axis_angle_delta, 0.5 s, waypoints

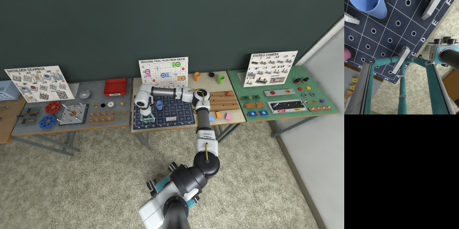R 542 -162 74, 0 1 -100, -86 51 0, 7, tips 0 -13 198, 4 7 197, -4 7 197. Base. Head -36 62. Camera 65 -46 1032, 38 -27 -89, -59 -81 0

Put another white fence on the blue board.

position: 0.2 -0.1 -0.4; rotation: 0.02 -0.59 -0.81 0.1; gripper: 1.2; thumb: 0.0 1.9 -0.7; index: -1.7 -1.5 -0.9; middle: 1.7 -1.5 -0.9
base: 0.0 0.0 0.0
head: 0.1 0.0
